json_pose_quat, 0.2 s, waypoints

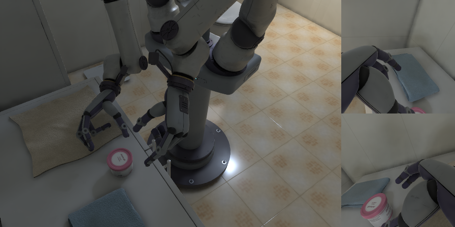R 583 129 858, 31 83 -47, 95 -29 12, 86, tips 16 0 137, 27 103 138, 5 102 138, -11 30 87. L 564 270 954, 65 -32 -69, -40 -91 4, 52, tips 16 0 137, 27 -101 138, 5 -37 99, -11 -31 88. Camera 788 551 1473, -49 -44 -76, -67 74 0
{"right": {"position": [0.583, 0.129, 0.858], "rotation": [0.263, -0.669, -0.535, -0.445], "gripper": 0.086, "thumb": [0.016, 0.000, 0.137], "index": [0.027, 0.103, 0.138], "middle": [0.005, 0.102, 0.138], "ring": [-0.011, 0.030, 0.087]}, "left": {"position": [0.564, 0.270, 0.954], "rotation": [0.100, 0.903, -0.181, 0.378], "gripper": 0.052, "thumb": [0.016, 0.000, 0.137], "index": [0.027, -0.101, 0.138], "middle": [0.005, -0.037, 0.099], "ring": [-0.011, -0.031, 0.088]}}

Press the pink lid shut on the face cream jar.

{"right": {"position": [0.580, 0.103, 0.877], "rotation": [0.264, -0.669, -0.535, -0.444], "gripper": 0.087, "thumb": [0.017, -0.001, 0.137], "middle": [0.005, 0.103, 0.138], "ring": [-0.011, 0.031, 0.088]}, "left": {"position": [0.564, 0.271, 0.954], "middle": [0.005, -0.037, 0.098]}}
